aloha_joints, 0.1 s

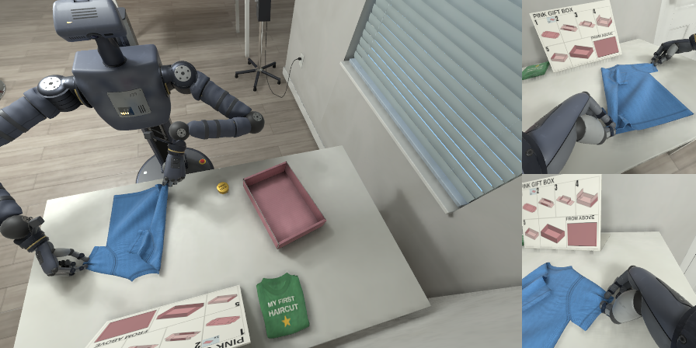R joints 80 59 -99 89 99 -18 39, 637 -230 792, 8 67 -74, 100 -8 3, 0, tips 18 36 123, 16 57 125, 7 44 73, -9 41 65, -21 39 59. L joints 55 51 -64 142 39 -76 92, 413 67 841, 0 -46 -89, -100 2 -1, 0, tips 12 -39 125, 17 -48 125, 7 -45 63, -10 -43 56, -22 -42 51. Torso joints 551. Base. Camera 955 269 1677, -50 18 -85, 27 96 5
[0.957, 0.887, -1.116, 2.470, 0.689, -1.319, 1.600, 0.00, 0.012, -0.039, 0.125, 0.017, -0.048, 0.125, 0.007, -0.045, 0.063, -0.010, -0.043, 0.056, -0.022, -0.042, 0.051, 1.397, 1.030, -1.721, 1.551, 1.724, -0.319, 0.678, 0.00, 0.018, 0.036, 0.123, 0.016, 0.057, 0.125, 0.007, 0.044, 0.073, -0.009, 0.041, 0.065, -0.021, 0.039, 0.059, 0.551, 0.000, 0.000, 0.000]

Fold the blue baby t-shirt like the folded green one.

[1.026, 0.801, -1.154, 2.448, 0.697, -1.468, 1.577, 0.00, 0.018, -0.063, 0.115, 0.021, -0.027, 0.115, 0.007, -0.045, 0.063, -0.010, -0.043, 0.056, -0.021, -0.042, 0.051, 1.392, 1.026, -1.723, 1.546, 1.725, -0.318, 0.674, 0.02, 0.015, 0.034, 0.124, 0.015, 0.057, 0.125, 0.007, 0.044, 0.073, -0.010, 0.041, 0.064, -0.021, 0.039, 0.059, 0.551, 0.000, 0.000, 0.000]
